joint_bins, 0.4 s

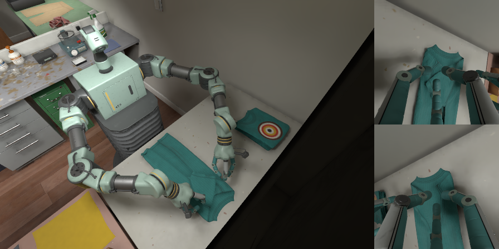R joints 87 23 -81 65 -114 70 -22, 722 -72 83, 43 41 -80, -57 -56 -59, 23, tips 0 -20 147, 17 10 146, -17 10 147. L joints 94 25 -95 66 -100 60 -20, 720 91 85, 43 -41 -80, 57 -56 59, 24, tips 0 20 147, 17 -10 147, -17 -10 146. Torso joints 243. Base. Camera 896 -237 901, -48 39 -78, 69 72 -6

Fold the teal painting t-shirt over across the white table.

129 131 127 134 127 130 129 43 128 128 128 129 129 128 128 128 128 129 131 127 134 126 129 131 43 128 129 128 128 128 128 128 128 128 128 128 128 128
